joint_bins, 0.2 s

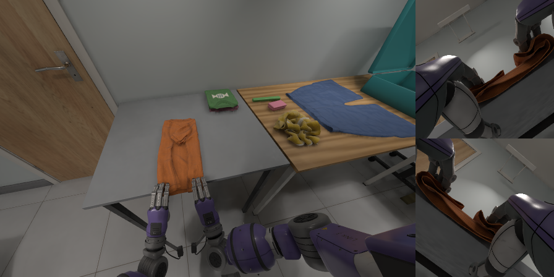R joints 49 21 -98 77 -97 -96 119, 409 -23 759, 98 5 -17, 17 13 98, 54, tips 15 13 124, 21 83 126, 4 81 125, -13 81 122. L joints 19 25 -47 81 -137 -68 143, 411 97 760, 98 -13 -17, -15 14 -98, 54, tips 15 -13 125, 21 -81 125, 4 -83 125, -13 -81 122. Torso joints 403. Base. Head -11 47. Camera 174 -16 1283, 67 -14 -73, -20 -98 0

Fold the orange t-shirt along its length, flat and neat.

129 126 127 123 123 125 129 123 128 130 128 128 126 128 128 126 128 128 126 128 130 127 127 125 125 123 129 122 128 126 128 128 130 128 128 130 128 128 130 128 128 128 128 128 128 128
